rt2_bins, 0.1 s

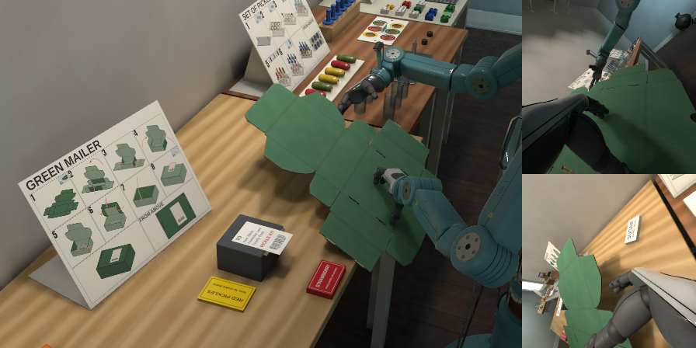R 561 -158 977, -26 97 0, 78 21 -59, 96, tips 15 -12 123, 21 106 124, 4 106 126. L 393 85 870, 31 -25 -92, -53 76 -38, 96, tips 15 13 122, 21 -106 124, 4 -107 125. Base. Camera 69 1526 1912, 35 -76 -55, -91 -42 0

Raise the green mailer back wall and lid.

0 128 143 128 129 128 128 0 128 128 128 128 128 128 128 128 128 128 128 128 128 128 128 17 128 127 128 128 128 128 128 128 128 128 128 128
